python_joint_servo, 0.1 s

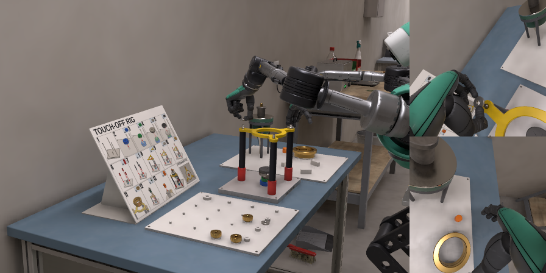R joints 111 66 -103 77 -98 77 -134, 562 -453 122, -27 18 -95, 78 -53 -33, 96, tips 15 -25 116, 21 119 116, 4 120 117, -12 120 114, -28 115 94. L joints 116 24 -99 80 86 -61 34, 619 7 220, 0 1 -100, -91 42 0, 10, tips 18 -29 107, 18 -63 108, 6 -45 63, -10 -43 55, -22 -42 51. Torso joints 226. Base. Camera -87 1592 587, 46 -86 -24, -88 -47 1
right.servo_j([1.932, 1.146, -1.791, 1.340, -1.708, 1.350, -2.334])
right.gripper.move(0.096)
right.move_thumb(0.015, -0.025, 0.116)
right.move_index(0.021, 0.119, 0.116)
right.move_middle(0.004, 0.120, 0.117)
right.move_ring(-0.012, 0.120, 0.114)
right.move_little(-0.028, 0.115, 0.094)
left.servo_j([2.030, 0.426, -1.720, 1.393, 1.505, -1.057, 0.600])
left.gripper.move(0.010)
left.move_thumb(0.018, -0.029, 0.107)
left.move_index(0.018, -0.063, 0.108)
left.move_middle(0.006, -0.045, 0.063)
left.move_ring(-0.010, -0.043, 0.055)
left.move_little(-0.022, -0.042, 0.051)
torso.move(0.226)
base.move(0.000, 0.000, 0.000)

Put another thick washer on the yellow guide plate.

right.servo_j([1.935, 1.148, -1.789, 1.342, -1.707, 1.352, -2.335])
right.move_thumb(0.015, -0.025, 0.115)
right.move_middle(0.004, 0.119, 0.118)
right.move_little(-0.029, 0.116, 0.094)
left.servo_j([2.038, 0.427, -1.736, 1.402, 1.507, -1.041, 0.610])
left.gripper.move(0.000)
left.move_thumb(0.017, -0.032, 0.105)
left.move_index(0.019, -0.058, 0.106)
left.move_ring(-0.010, -0.044, 0.055)
left.move_little(-0.021, -0.042, 0.051)
